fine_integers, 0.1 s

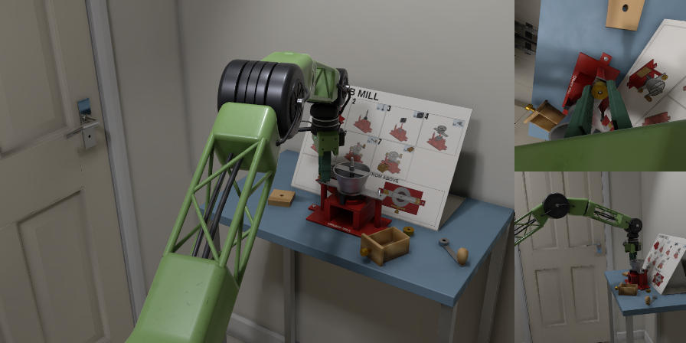R 1088 60 95, -1 0 -100, 89 45 -1, 23. Base. Camera -266 -352 832, 82 36 -45, 39 -92 -3
108785,6018,9524,-16363,-26717,100,2331,0,0,0

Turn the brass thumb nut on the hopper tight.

108876,6114,9526,-20545,-23642,80,1528,15,-6,0
